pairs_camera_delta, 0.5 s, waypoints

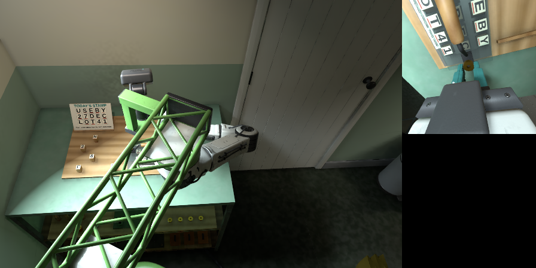R -151 60 1432, -6 60 80, -1 -80 60, 24. Base. Camera 1266, 6 -61 -79

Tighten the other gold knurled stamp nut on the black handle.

position x=-3 y=+6 z=-4 rotation rx=-4.0 ry=+35.7 rz=+46.8 grip=+10 | base forward=+0 left=+0 turn_left=+0.0
